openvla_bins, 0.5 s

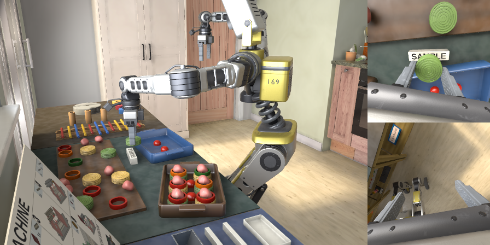R 116 -353 1737, 2 95 30, 38 -29 88, 110. L -191 62 1208, 1 95 30, -6 -30 95, 53. Base. Camera 502, -2 -95 -30

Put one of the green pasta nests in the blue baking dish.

128 128 128 128 128 128 255 197 112 184 126 96 118 121 128 128 128
